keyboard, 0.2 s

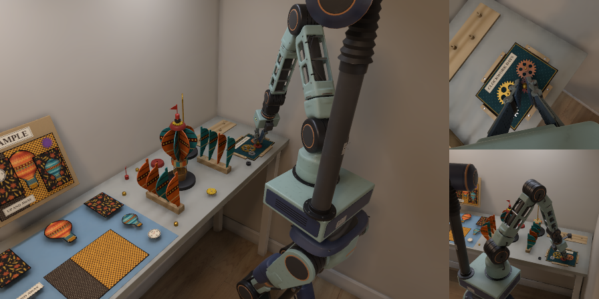R 179 750 1333, -12 91 40, 96 0 27, 14. Base. Camera 794, 2 52 85, 100 -3 0

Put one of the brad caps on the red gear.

> f1 x13
